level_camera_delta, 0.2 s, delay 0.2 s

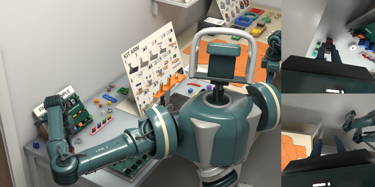R 555 976 1591, 0 100 0, -20 0 -98, 40. L -277 1091 1287, 16 99 -4, 28 -1 96, 19. Base. Camera 1935, 0 54 84, 100 0 0

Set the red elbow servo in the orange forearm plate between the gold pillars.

R500500500 L541418521499523500489 B500500500
